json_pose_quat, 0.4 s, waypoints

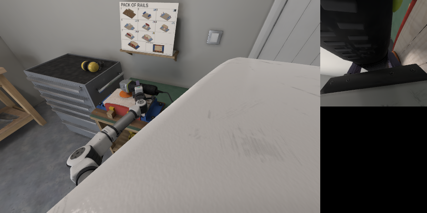R 801 -559 183, 77 -64 -3, -4 1 -100, 61. Base. Head -52 42. Camera 222 -67 666, 46 -58 -67, -79 -62 0
{"arm": {"position": [0.801, -0.559, 0.183], "rotation": [0.290, -0.311, 0.647, -0.632], "gripper": 0.061}, "base": [0.000, 0.000, 0.000], "head": [-0.907, 0.733]}

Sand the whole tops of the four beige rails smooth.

{"arm": {"position": [0.820, -0.551, 0.186], "rotation": [0.276, -0.331, 0.651, -0.625], "gripper": 0.051}}
